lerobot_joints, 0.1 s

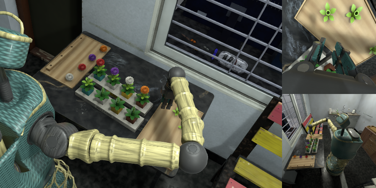R joints 133 71 42 111 101 80 -84, 641 -466 136, 0 1 -100, -88 -47 0, 32. Torso joints 533. Base. Camera -382 -664 1428, 60 20 -77, 48 -86 15
{"j1.pos": 133.4, "j2.pos": 70.8, "j3.pos": 42.5, "j4.pos": 111.5, "j5.pos": 100.9, "j6.pos": 79.9, "j7.pos": -84.0, "grip.pos": 29, "t1.pos": 532.8, "forward.pos": 0.0, "left.pos": 0.0, "turn_left.pos": 0.0}

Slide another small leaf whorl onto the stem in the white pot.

{"j1.pos": 128.9, "j2.pos": 69.1, "j3.pos": 43.1, "j4.pos": 105.0, "j5.pos": 100.2, "j6.pos": 76.9, "j7.pos": -87.2, "grip.pos": 29, "t1.pos": 533.6, "forward.pos": -0.1, "left.pos": 0.0, "turn_left.pos": 0.0}
